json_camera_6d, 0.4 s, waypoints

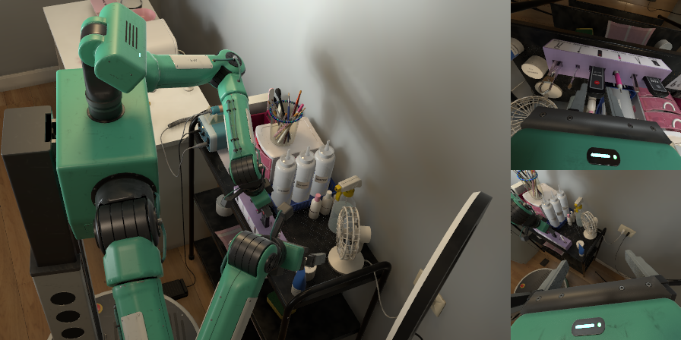R 86 173 1312, 44 8 89, 87 21 -45, 110. L 30 113 1818, 27 54 80, -40 -69 60, 33. Base. Camera 1527, 8 -68 -73
{"right": {"position": [0.086, 0.173, 1.312], "rotation": [0.226, -0.974, -0.019, 0.869, 0.211, -0.448], "gripper": 0.110}, "left": {"position": [0.030, 0.113, 1.818], "rotation": [-0.875, 0.484, -0.025, -0.399, -0.691, 0.603], "gripper": 0.033}, "base": [0.000, 0.000, 0.000]}

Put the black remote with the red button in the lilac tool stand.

{"right": {"position": [0.086, 0.173, 1.312], "rotation": [0.225, -0.974, -0.019, 0.869, 0.210, -0.449], "gripper": 0.110}, "left": {"position": [0.029, 0.119, 1.825], "rotation": [-0.875, 0.483, -0.024, -0.400, -0.695, 0.598], "gripper": 0.027}, "base": [0.000, 0.000, 0.000]}
